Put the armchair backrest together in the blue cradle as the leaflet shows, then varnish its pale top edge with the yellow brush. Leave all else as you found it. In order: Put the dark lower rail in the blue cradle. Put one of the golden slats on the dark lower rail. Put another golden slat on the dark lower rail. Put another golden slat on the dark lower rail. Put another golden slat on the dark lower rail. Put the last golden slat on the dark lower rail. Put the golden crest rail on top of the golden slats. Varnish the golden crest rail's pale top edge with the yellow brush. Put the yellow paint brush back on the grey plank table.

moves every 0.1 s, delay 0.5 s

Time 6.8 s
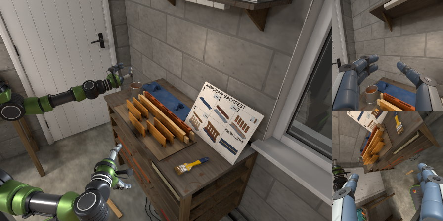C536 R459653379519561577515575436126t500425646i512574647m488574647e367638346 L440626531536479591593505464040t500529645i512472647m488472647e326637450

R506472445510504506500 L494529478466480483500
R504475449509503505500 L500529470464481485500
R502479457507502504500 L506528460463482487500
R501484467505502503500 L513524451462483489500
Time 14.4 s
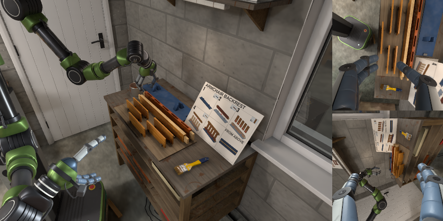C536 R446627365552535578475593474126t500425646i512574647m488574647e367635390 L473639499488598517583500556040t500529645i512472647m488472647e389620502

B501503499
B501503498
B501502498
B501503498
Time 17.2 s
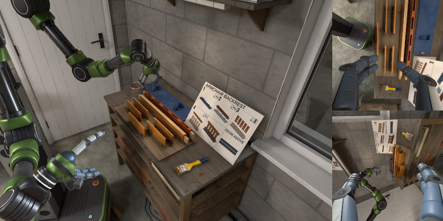C536 R443627371556535575474593476126t500425646i512574647m488574647e367635400 L477639503489598518586500551040t500529645i512472647m488472647e394620511

B501504498
B501504498
B501503498
B501503499
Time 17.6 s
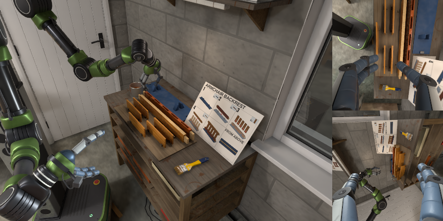C536 R443627372556535575474593476126t500425646i512574647m488574647e367635402 L479639504490598518586500550040t500529645i512472647m488472647e395620512

B501503499
B500503499
B500502499
hold
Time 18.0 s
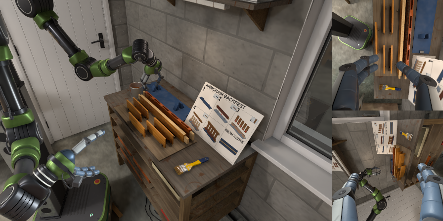C536 R443628372557535574473593476126t500425646i512574647m488574647e367635403 L480639504490598518587500550040t500529645i512472647m488472647e396620513

B500502500
hold
hold
B500501500
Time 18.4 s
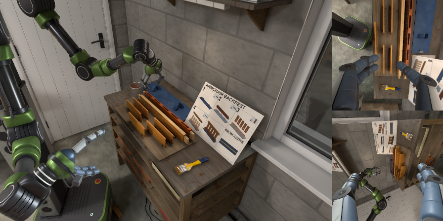C536 R443628373557535574473593476126t500425646i512574647m488574647e367635404 L480639504490598518587500549040t500529645i512472647m488472647e397620514

B503509495
B509522486
B516534476
B519541472
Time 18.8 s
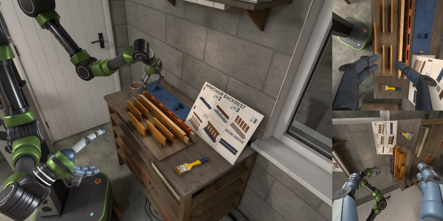C536 R443628373558535574473593476126t500425646i512574647m488574647e367635404 L480639504490598518587500549040t500529645i512472647m488472647e397620514

B518540473
B514531480
B507515490
hold
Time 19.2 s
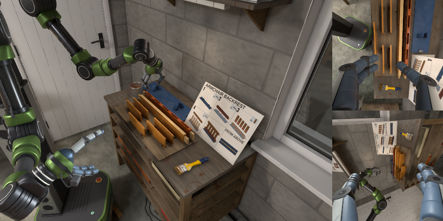C536 R442628374559535573473594477126t500425646i512574647m488574647e366635408 L482639504490598519588500547040t500529645i512472647m488472647e399620517

hold
hold
hold
hold
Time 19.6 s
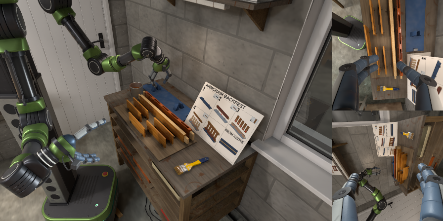C536 R441627387564536568471593478126t500425646i512574647m488574647e367635422 L491640514491598518591501541040t500529645i512472647m488472647e408620529

hold
hold
hold
hold
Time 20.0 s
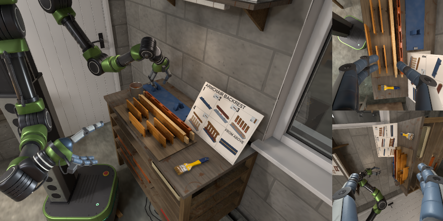C536 R439628382565535568471594480126t500425646i512574647m488574647e367635422 L489639509492598519592500540040t500529645i512472647m488472647e408620529

hold
hold
hold
R499499503 L499501503
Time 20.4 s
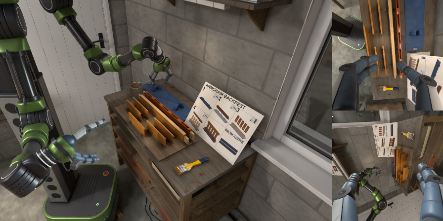C536 R440627385564536568471593479126t500425646i512574647m488574647e367635423 L491640513491598519592500540040t500529645i512472647m488472647e408620529

R499504502e500504499 L499504502e501504499
R498510500e501511499 L498510500e501510499
R498518500e501519499 L498517500e501518499
R499524500e500524499 L499524500e501523500
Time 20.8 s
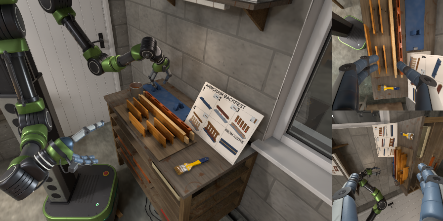C536 R440628384565535568471593479126t500425646i512574647m488574647e367635423 L490639511492598519592500540040t500529645i512472647m488472647e408620529

R499530501e500526500 L499530501e500526500
R499530502e500526500 L499531502e499527501
R499527502e500526500 L499528502e500526500
R499525501e500526499 L499525501e501525500
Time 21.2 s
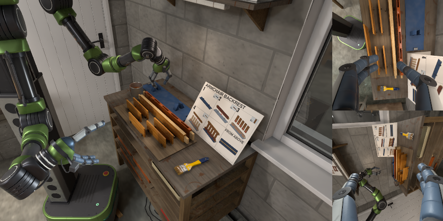C536 R440629384565535568471593479126t500425646i512574647m488574647e367637423 L490641511492598519592500540040t500529645i512472647m488472647e408622529

R499525501e501526499 L499525501e501525499
R499525501e501526499 L499525501e501525500
R499525501e500526500 L499525501e501525500
R499525501e500526499 L499525501e501525500
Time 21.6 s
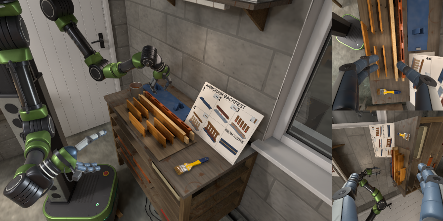C536 R440639384565535568471593479126t500425646i512574647m488574647e367645423 L490651511492598519592500540040t500529645i512472647m488472647e408630529

R499524501e500526499 L499524501e501525500
R499524501e500526499 L499525501e501525500
R499524501e500526499 L499524501e501525500
R499525501e500526500 L499526501e500526500
